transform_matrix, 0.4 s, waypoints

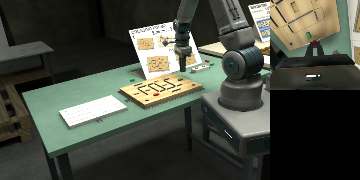R 156 -406 75, 1 0 -100, 5 -100 0, 13. Base. Camera 554 857 517, -10 -92 -38, -98 15 -10
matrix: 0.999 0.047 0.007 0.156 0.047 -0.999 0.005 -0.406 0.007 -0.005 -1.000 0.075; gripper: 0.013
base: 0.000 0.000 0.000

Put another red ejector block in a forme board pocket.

matrix: 0.969 0.245 0.009 0.245 0.245 -0.969 0.008 -0.358 0.011 -0.006 -1.000 0.065; gripper: 0.009
